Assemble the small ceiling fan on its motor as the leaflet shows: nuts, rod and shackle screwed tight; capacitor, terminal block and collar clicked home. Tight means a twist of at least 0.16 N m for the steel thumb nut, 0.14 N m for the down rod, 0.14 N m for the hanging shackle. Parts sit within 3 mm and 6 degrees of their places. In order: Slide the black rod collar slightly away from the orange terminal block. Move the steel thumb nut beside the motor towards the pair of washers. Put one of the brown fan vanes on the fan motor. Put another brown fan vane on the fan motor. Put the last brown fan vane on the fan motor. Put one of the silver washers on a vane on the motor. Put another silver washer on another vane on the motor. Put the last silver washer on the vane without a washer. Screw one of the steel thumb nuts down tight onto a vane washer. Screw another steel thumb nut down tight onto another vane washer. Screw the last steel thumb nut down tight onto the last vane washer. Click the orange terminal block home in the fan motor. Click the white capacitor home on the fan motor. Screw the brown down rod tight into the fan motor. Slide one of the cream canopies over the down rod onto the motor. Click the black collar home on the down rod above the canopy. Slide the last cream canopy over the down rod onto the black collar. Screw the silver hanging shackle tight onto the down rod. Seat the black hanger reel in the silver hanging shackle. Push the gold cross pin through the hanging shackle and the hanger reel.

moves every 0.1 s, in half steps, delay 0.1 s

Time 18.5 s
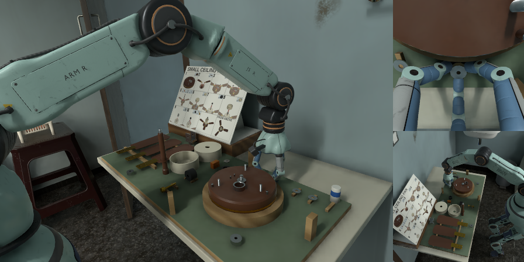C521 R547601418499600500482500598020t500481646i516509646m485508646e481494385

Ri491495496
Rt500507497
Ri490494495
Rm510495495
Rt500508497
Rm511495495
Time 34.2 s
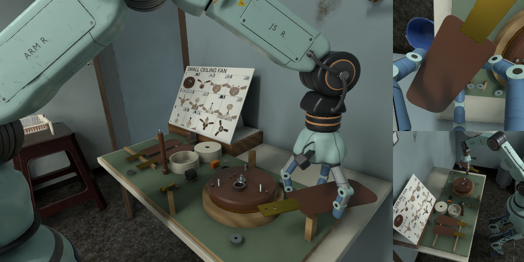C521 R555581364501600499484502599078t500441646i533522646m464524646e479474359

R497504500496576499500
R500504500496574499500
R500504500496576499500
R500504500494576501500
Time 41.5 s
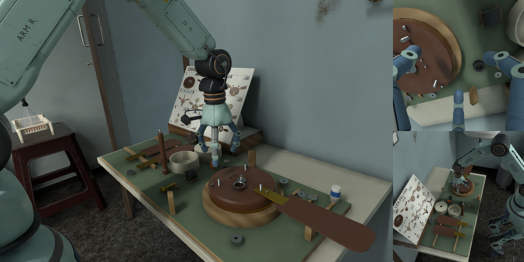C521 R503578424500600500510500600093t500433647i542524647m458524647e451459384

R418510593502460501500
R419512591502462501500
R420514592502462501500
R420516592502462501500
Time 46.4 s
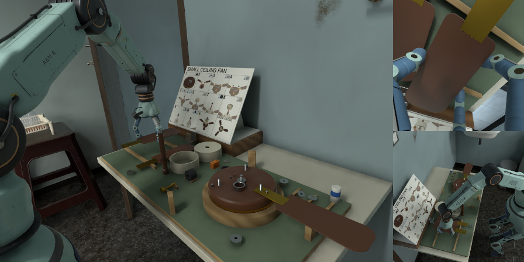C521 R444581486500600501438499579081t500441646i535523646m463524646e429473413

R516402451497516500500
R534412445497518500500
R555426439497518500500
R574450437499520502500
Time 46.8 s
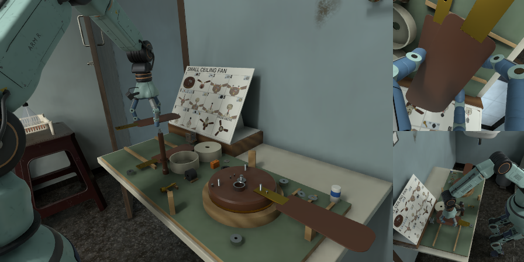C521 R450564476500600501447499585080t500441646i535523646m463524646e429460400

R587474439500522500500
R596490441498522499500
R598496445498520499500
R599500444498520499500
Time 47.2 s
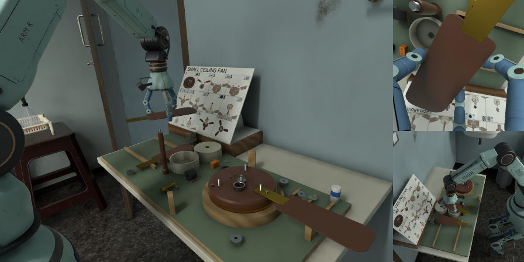C521 R471559462500600501463499593080t500441646i535523646m463524646e436457393

R598500445498522499500
R598500445498522499500
R598500445500520500500
R598500445500520500500
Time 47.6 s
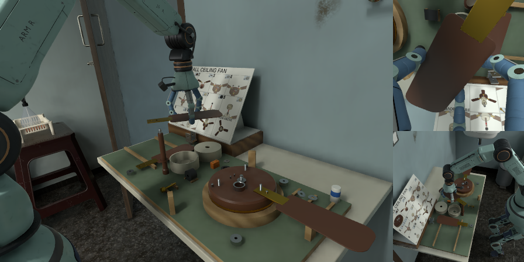C521 R490559451499600500476499597080t500441646i535523646m463524646e444458389

R600502447498520499500
R600514452498520499500
R599528464498518499500
R592546479500516497500
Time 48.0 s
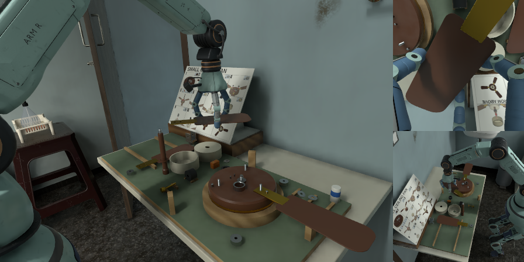C521 R512561441499600500491500600080t500441646i534523646m463524646e455464388

R582560494500514497500
R563562507500512497500
R548560513501510498500
R536552513501508498500
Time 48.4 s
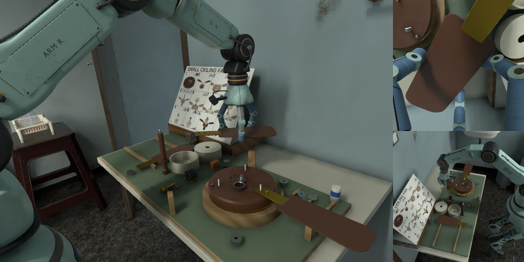C521 R528574440499600500501500600080t500441646i534523646m463524646e466478392

R527540511
R515522507498502499500
hold
R499498502501500498500
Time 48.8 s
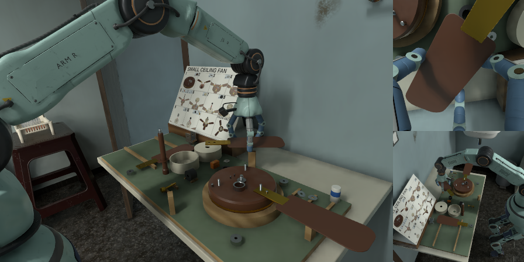C521 R533581442499600500504500600080t500441646i534523646m463524646e470484394

hold
hold
R500502500500474500500
R499504502497448500500
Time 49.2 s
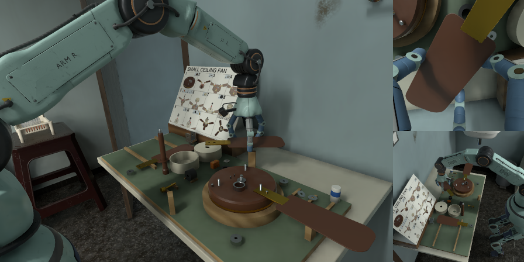C521 R533581442500600500502500600080t500441646i534523646m463524646e469484393

R499504502497436500500
R499504502498436499500
R499502502498436499500
R499502502498436499500
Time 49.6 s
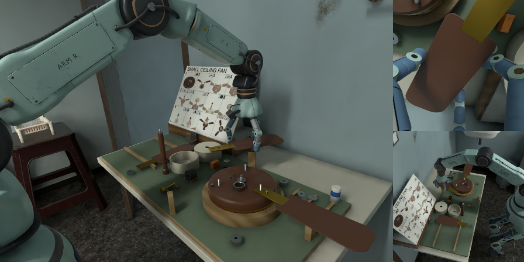C521 R533582442501600499457501590080t500441646i534523646m463524646e469484394

R499504502500436497500
R500504500500438497500
R500502500498438499500
R500504500500440497500
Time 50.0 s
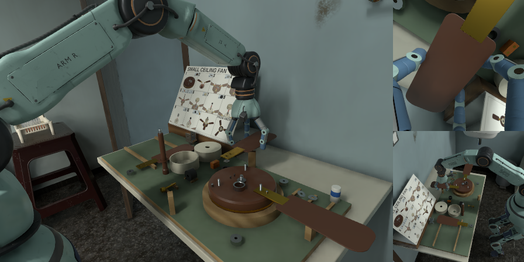C521 R533583442503600499417503555080t500441646i534523646m463524646e469484394

R499508502500452497500
R499512502500468497500
R500510500500482497500
hold
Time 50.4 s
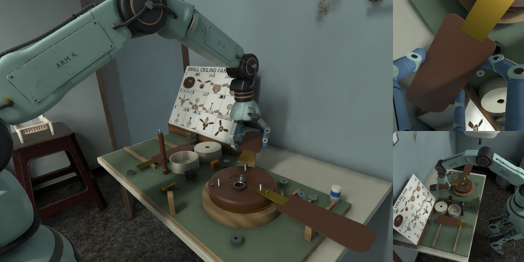C521 R533585443505600500405505531080t500441646i534523646m463524646e468484395

R500498500500500500500
hold
hold
R498502499
R498504499
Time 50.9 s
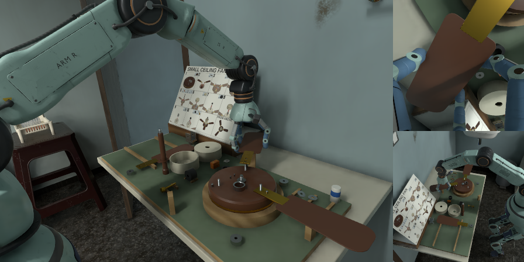C521 R533585443505600500405505531080t500441646i534523646m463524646e468483395

R500506500
R500506500
R500504500
R500504500
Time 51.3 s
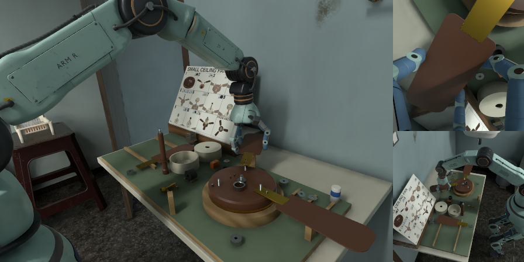C521 R533586442505600500405505531080t500441646i534523646m463524646e469484395

R500506500
R500506500
hold
hold
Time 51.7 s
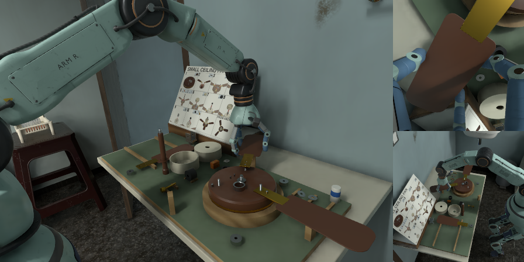C521 R533587442505600500405505531080t500441646i534523646m463524646e469485395

hold
R500502500
R500508500
R499510502
R499508502498500499500
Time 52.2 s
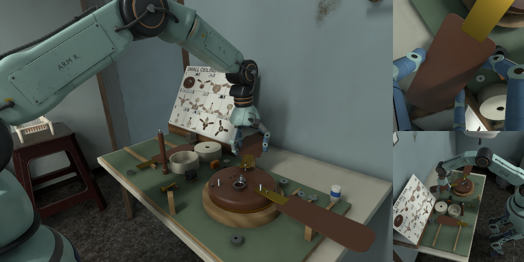C521 R533589443505600500405505531080t500441646i534523646m463524646e469485395

R500508500
R500508500
R500508500
R498508499
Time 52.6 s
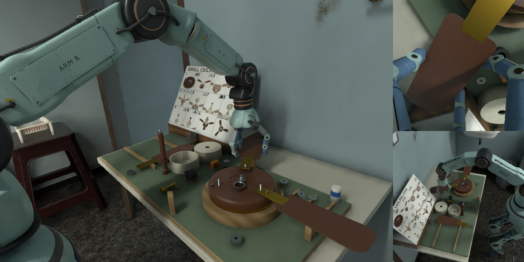C521 R533590443506600499405506531079t500441646i534522646m463524646e469486396

hold
hold
hold
Rt500495499i504502500m496502500
hold
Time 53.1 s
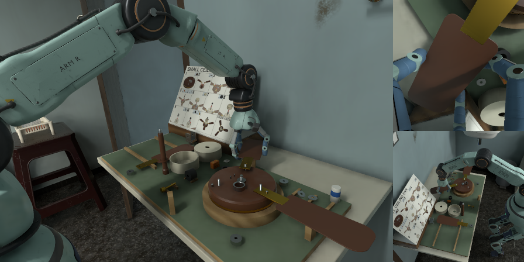C521 R532591442506600499405506530078t500442646i533521646m464524646e469487396

Rt500495499
Rt500496499i504502500m497502500
Rt500499500i504502500m499501500
hold
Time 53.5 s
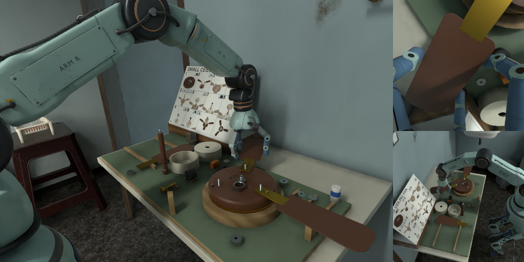C521 R532591442506600499405506531089t500435645i538524646m460527646e469486396

Ri503502500m501499500
Rt500501501m499498501
Ri502500501
hold
Rt500499501m499499500
Rt500499500
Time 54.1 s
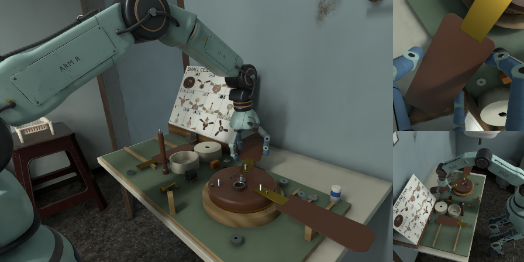C521 R532591442506600499405506531091t500437646i542525647m459525647e469486396

Rt500499500
R499498502502500501500t500498500
R496496502502500504500
R496492502501500506500
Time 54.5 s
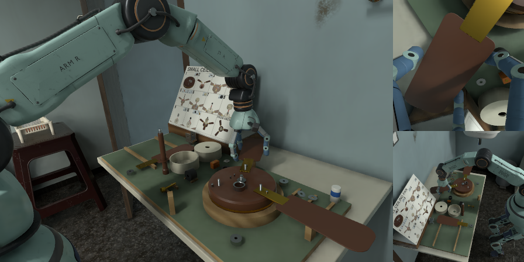C521 R532591443505600500405505531092t500435647i542525647m458524647e469486396

R499488502499500507500t500499500
R500480500501500506500t500499500
R500478500501500506500
R500484500t500499500
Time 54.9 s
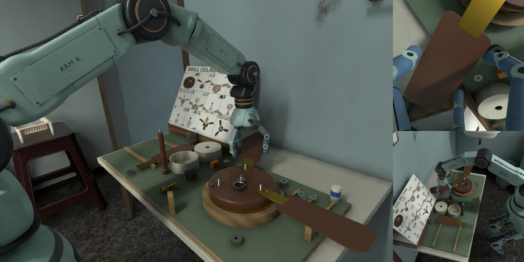C521 R532588443501600500405501531093t500433647i542525647m458524647e470486395

Rt500499500
Rt500499500
R500500500t500499500
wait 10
R481480508500504500500t500501500
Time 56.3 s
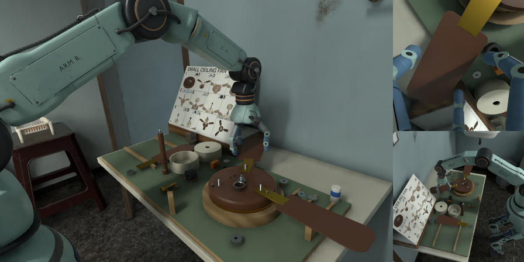C521 R531586443500600500405500531094t500432647i542525647m458524647e470486395

R458462517500508500500
R428466532500512500500
R401484543500518500500
R386496549500524500500
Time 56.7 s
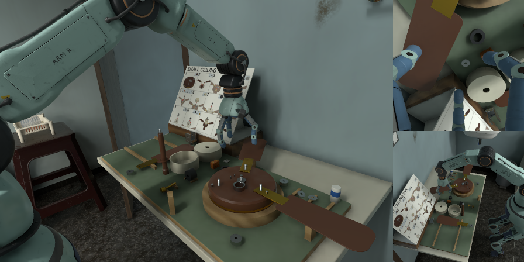C521 R517581449500600500408500539093t500433647i542525647m458524647e461477396

R381500553500526500500
R379502551499526502500
R380506550499526502500
R382510551500528500500
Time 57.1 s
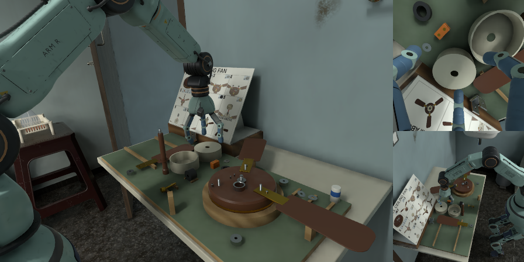C521 R491581460500600500418500557093t500433647i542525647m458524647e449471401

R385516551500526500500
R389522549500524503500
R399528542500520503500
R420526533502514501500
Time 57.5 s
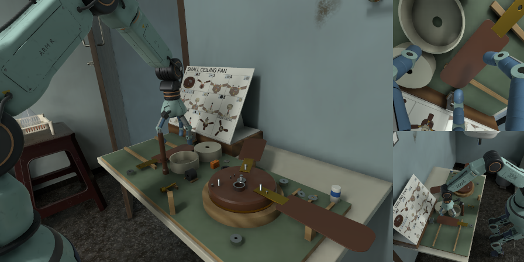C521 R466586471500600500429500571093t500433647i542525647m458524647e439471407

R443522526500508500500
R469514513
R492504504502502501500
R500498500
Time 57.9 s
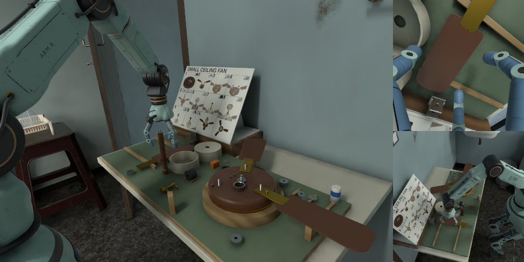C521 R459589474500600500432500574093t500433647i542525647m458524647e436472410

hold
R499504502
R495518506
R491532511
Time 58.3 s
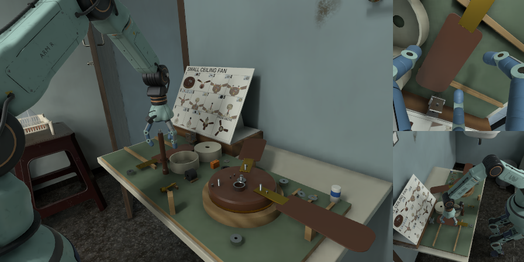C521 R458590475500600500433500574093t500433647i542525647m458524647e436473411

R494536508
R497532503
R501520498
R504508495
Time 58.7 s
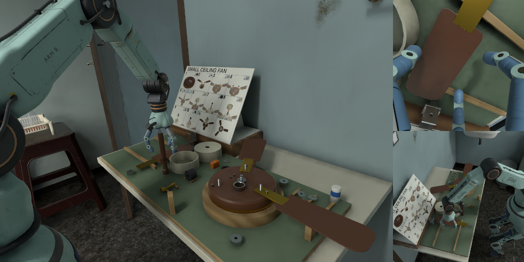C521 R457597476500600500433500574093t500433647i542525647m458524647e436477413

R505502494
R504502495
R501504498
R500508500t500499500
